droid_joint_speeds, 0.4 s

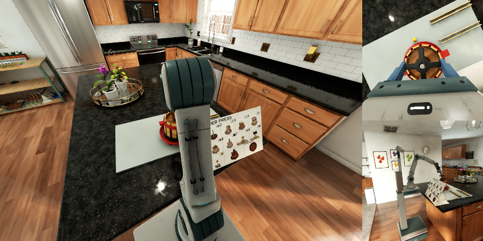R joints 7 16 -15 104 1 36 8, 575 -201 267, 37 -20 -91, -49 -87 0, 88. Torso joints 614. Base. Head -31 41. Camera -4 106 719, 65 -39 -66, -51 -86 0

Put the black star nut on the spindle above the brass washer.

[-0.67, 0.28, -0.59, -0.28, -0.49, 0.50, 2.05, 0.30, 0.000, 0.000, 0.000, 0.000, 0.00, 0.00]
